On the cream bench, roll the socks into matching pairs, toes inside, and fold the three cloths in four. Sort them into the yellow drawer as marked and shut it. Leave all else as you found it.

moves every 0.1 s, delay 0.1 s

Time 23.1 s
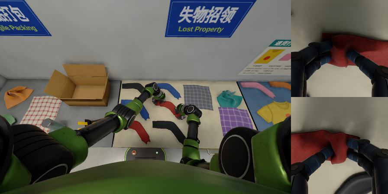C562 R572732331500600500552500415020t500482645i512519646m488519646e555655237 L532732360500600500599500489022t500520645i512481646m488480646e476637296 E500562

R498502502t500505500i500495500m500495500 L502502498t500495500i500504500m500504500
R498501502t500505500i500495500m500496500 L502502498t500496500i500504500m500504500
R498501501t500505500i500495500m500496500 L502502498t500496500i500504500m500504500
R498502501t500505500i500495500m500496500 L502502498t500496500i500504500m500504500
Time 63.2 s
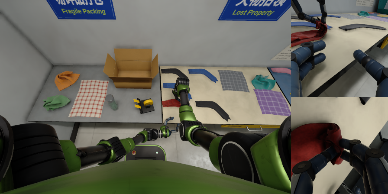C562 R581721355548581466567442453000t500490647i512508648m488507648e560649280 L561725314574509567567500426046t500532645i512469647m488469646e464653258 E500562

hold
R499499499
hold
R499499499500500499500
R497500500499498498500
R495501500498496496500
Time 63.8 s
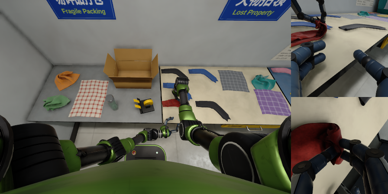C562 R581721355549581466566441454000t500490647i512508648m488507648e560649281 L561725314574509566567500426046t500532645i512469647m488469646e464653258 E500562

R492502500497493494500
R490502500496491492500
R488503500495489491500
R487503501495489491500
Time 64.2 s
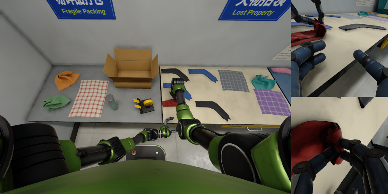C562 R579722355557575468565434463000t500490647i512508648m488507648e558648282 L561725314574509567567500426046t500532645i512469647m488469646e464653258 E500562

R488504500496489491500
R488504500496489491500
R488505499496489491500
R489505500497489491500
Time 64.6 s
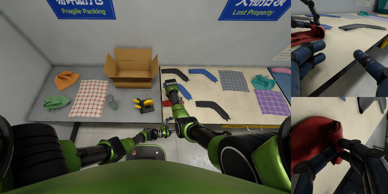C562 R575723356569566472562425475000t500490647i512508648m488507648e555647284 L561725314574509567567500426046t500532645i512469647m488469646e464653258 E500562

R490506500498489492500
R490506499498490493500
R492506499498492494500
R494505499499494496500
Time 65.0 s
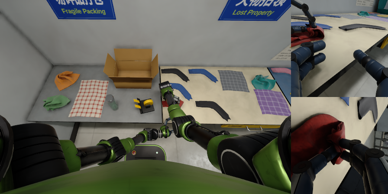C562 R572725356579558480557419486000t500490646i512508648m488507648e552646286 L561725314574509567567500426046t500532645i512469647m488469646e464653258 E500562

hold
hold
hold
hold
hold
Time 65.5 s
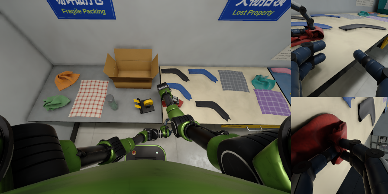C562 R571727356581556483555417488000t500491646i512508648m488507648e550646286 L561725314574509567567500426046t500532645i512469647m488469646e464653258 E500562

hold
R500499499
hold
R501499499500500499500
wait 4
R499501498501498508500t500509496
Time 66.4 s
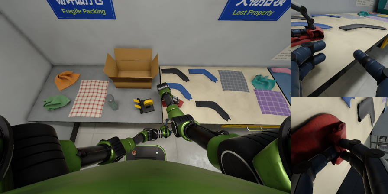C562 R571727356581556482554417488000t500491646i512508648m488507648e550646286 L561725314574509567567500426046t500532645i512469647m488469646e464653258 E500562

R498503497503495515500t500504497i500497497m500497497
R497502496504494520500t500495499i500506499m500507499
R495500497504493521500t500488499i500512499m500513499
R493499498503494522500t500488499i500513499m500514499
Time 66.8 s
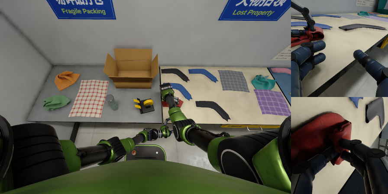C562 R570728356573567487566426489002t500489646i512509647m488508647e553649280 L561725314574509566567500425046t500532645i512469647m488469646e464653258 E500562

R492499498502494522500t500491500i500510500
R491499499502494522500t500496500i500505500m500505500
R491499499502493522500m500501500
R491499499501493522500
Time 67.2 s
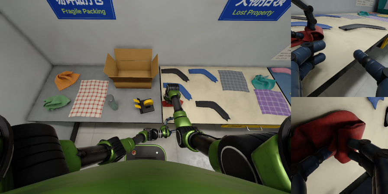C562 R567728356553584495584446493026t500478645i512521646m488521646e557651273 L561725314574509566567500425046t500532645i512469647m488469646e464653258 E500562

R491498499501494522500
R492498499501494522500
R493498499500494522500
R494499499499494522500
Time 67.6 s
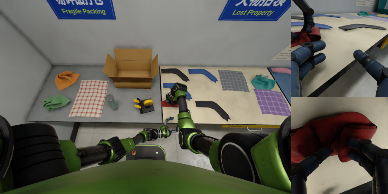C562 R563728356529596500596471499026t500478645i512521646m488521646e559652271 L561725314574509566567500426046t500532645i512469647m488469646e464653258 E500562

R495499499499493523500
R496499499499493523500
R498499498498494521500
R499498499499496514500
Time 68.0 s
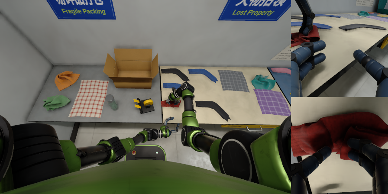C562 R561728356502600500600498507027t500478645i512521646m488521646e563651274 L561725314574509566567500426046t500532645i512469647m488469646e464653258 E500562

R499499499499498507500
hold
R499499499
hold
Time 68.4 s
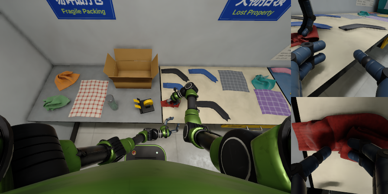C562 R560728356489599499599511511027t500478645i512521646m488521646e565650277 L561725314574509567567500426046t500532645i512469647m488469646e464653258 E500562

hold
hold
R500496499500501501500t500497500i500503500m500503500
R500492499500503502500
R501487499500505503500
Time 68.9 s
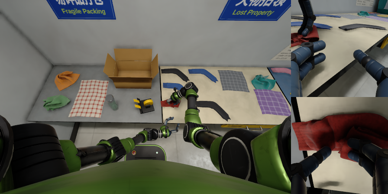C562 R561728356489599498599511511027t500477645i512522647m488521646e565650277 L561725314574509566567500426046t500532645i512469647m488469646e464653258 E500562

R504484499500507503500i500501500
R508484500500510505500
R513486500500513506500
R516490500500515506500
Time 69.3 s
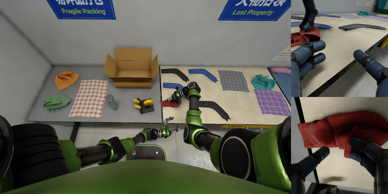C562 R562723356485599499599515503032t500475645i512524647m488524647e566650275 L561725314574509566567500426046t500532645i512469647m488469646e464653258 E500562

R519493500501516506500
R520495500501516505500
R520497500501516505500
R519500500501515505500
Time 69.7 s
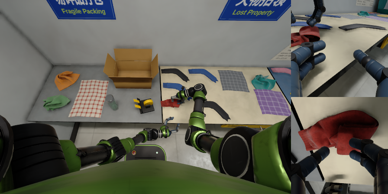C562 R568720356477597504596523484032t500475645i512524647m488524647e568651272 L561725314574509566567500426046t500532645i512469647m488469646e464653258 E500562

R519503499502514505500
R518505499502513505500
R518506499502513505500
R515506500502511504500
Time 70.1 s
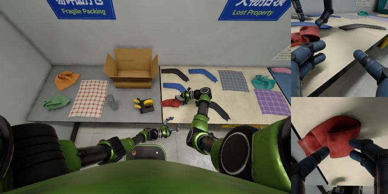C562 R575721356472596510590529468032t500475645i512524647m488524647e569652270 L561725314574509566567500426046t500532645i512469647m488469646e464653258 E500562

R511505499502509503500
R506502499
hold
hold
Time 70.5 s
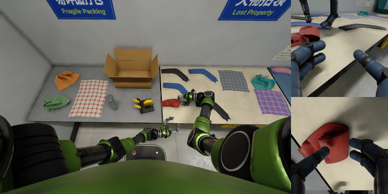C562 R579723357469594515584534459032t500475645i512524647m488524647e570652269 L561725314574509566567500426046t500532645i512469647m488469646e464653258 E500562

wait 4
R498499500
hold
hold
R499499499
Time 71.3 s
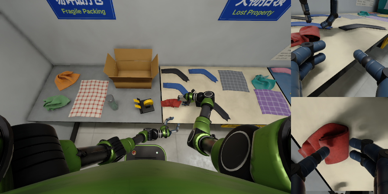C562 R579723357470594515584534459032t500475645i512524647m488524647e571652269 L561725314574509567567500426046t500532645i512469647m488469646e464653258 E500562

hold
Rt500496500i500504500m500504500
R498503498500499500500
R496506498499498499500
R495509498
R495509498499498499500
R496510498500498499500
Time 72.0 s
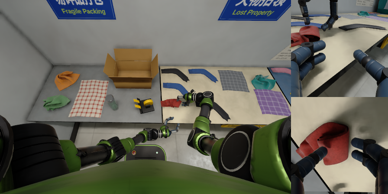C562 R579725357470594514585533460040t500471645i512528647m488528647e571652270 L561725314574509567567500426046t500532645i512469647m488469646e464653258 E500562

R497510498
R498511498500499498500
R498510499499500498500
R499506499
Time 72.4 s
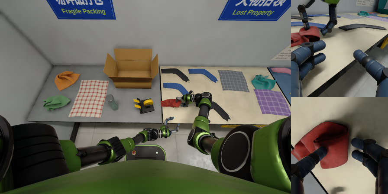C562 R578729356471595513586532461040t500471645i512528647m488528647e571651271 L561725314574509567567500426046t500532645i512469647m488469646e464653258 E500562

hold
R499500499
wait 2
R498499499t500505500i500495500m500495500
R497498499
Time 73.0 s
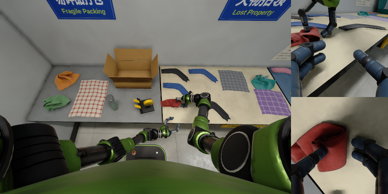C562 R578731356472595512587531461040t500471645i512528647m488528647e571651271 L561725314574509567567500426046t500532645i512469647m488469646e464653258 E500562

R496498500i500495500m500495500
R495497501500499500500t500505500i500495500m500495500
R495497501500498500500t500505500i500495500m500495500
R496496501i500495500m500495500
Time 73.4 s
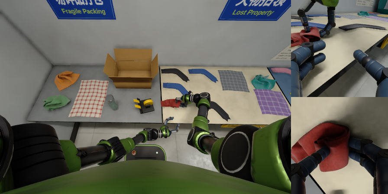C562 R577730356472595512587531461030t500476645i512523647m488523647e571651271 L561725314574509567567500426046t500532645i512469647m488469646e464653258 E500562

R496496501500498498500t500505500i500495500m500495500
R496496501499498496500t500505500i500495500m500495500
R495496501498498495500t500505500i500495500m500495500
R495496501498498495500t500505500i500495500m500495500
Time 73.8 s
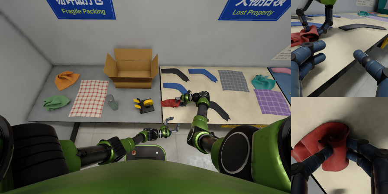C562 R575729357473596511588529463019t500481645i512517647m488517647e570651271 L561725314574509567567500426046t500532645i512469647m488469646e464653258 E500562

R495496501498498495500t500505500i500495500m500495500
R495496501498499494500t500505500i500495500m500494500
R496496501498499494500t500506500i500494500m500494500
R496496500498498495500t500506500i500494500m500494500
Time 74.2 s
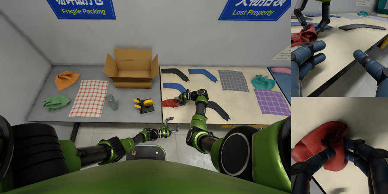C562 R574728358479598508591522464010t500486646i512512647m488513647e569651271 L561725314574509567567500426046t500532645i512469647m488469646e464653258 E500562

R497497500498498495500t500507499i500493499m500493499
R498497500498498495500t500502499i500492499m500492499
R498497500498498494500i500491498m500491498
R499497499499499495500t500507498i500495498m500495498
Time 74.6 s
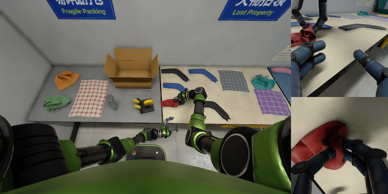C562 R574727358486599505593515466006t500487647i512510648m488510648e568651272 L561725314574509567567500426046t500532645i512469647m488469646e464653258 E500562

R499498499499499496500t500511496i500494497m500494497
Rt500514495i500493496m500493496
hold
hold
